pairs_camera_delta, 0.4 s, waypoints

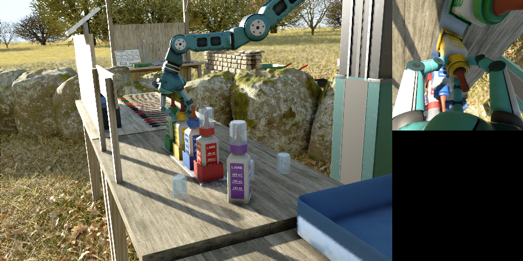R -49 -59 1322, 31 90 32, 91 -38 18, 43, tips 0 -30 152, 26 15 152, -25 15 152. Base. Camera 1250, -5 -96 -26

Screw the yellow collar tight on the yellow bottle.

position x=+0 y=-1 z=+0 rotation rx=-0.3 ry=-9.1 rz=-2.8 grip=+6 thumb thumb_x=+0 thumb_y=-4 thumb_z=+0 index index_x=+3 index_y=+2 index_z=+0 middle middle_x=-3 middle_y=+2 middle_z=+0 | base forward=+0 left=+0 turn_left=+0.0
